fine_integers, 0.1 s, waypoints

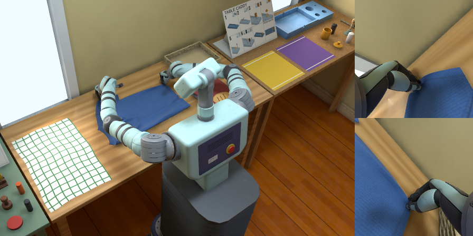R 638 -214 14, 2 0 -100, 100 0 2, 0, tips 13 32 105, 18 43 106, 4 42 106. L 734 139 14, 2 0 -100, -99 -14 -2, 0, tips 13 -34 106, 18 -44 106, 4 -41 107. Base. Camera -668 773 1491, 52 -44 -73, -60 -80 6
63758,-21412,1418,22103,22083,232,0,1279,3172,10520,1784,4325,10584,372,4206,10587,73423,13950,1414,-23587,20467,-239,0,1280,-3367,10582,1751,-4403,10602,383,-4117,10687,0,0,0

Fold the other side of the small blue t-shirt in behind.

63774,-21401,1199,22119,22091,219,0,1457,4807,9937,1653,3180,10192,373,3693,10333,73475,14024,1034,-23614,20472,-180,16,1466,-5352,9901,1649,-2948,10022,394,-3337,10254,52,0,-4
